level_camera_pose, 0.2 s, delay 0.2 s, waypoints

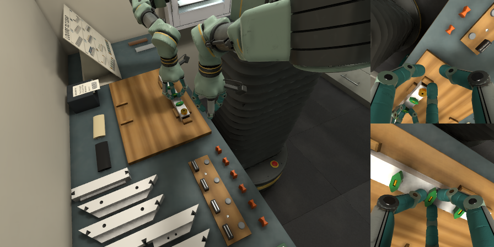R -89 544 615, -1 100 0, 35 1 -94, 19, tips 0 -18 147, 15 8 147, -15 8 146. L 39 464 436, 0 100 0, 1 0 -100, 26, tips 0 21 147, 18 -11 147, -18 -11 146. Base. Camera 1368, -6 77 64, 100 8 0
R478636404499600500535501406019t500500500i500500500m500500500 L510616359500600500501500400026t500500500i500500500m500500500 B500500500

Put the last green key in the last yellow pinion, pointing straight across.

R478635404500600501535501406026t500497500i503502500m498501500 Li499501500m501501500
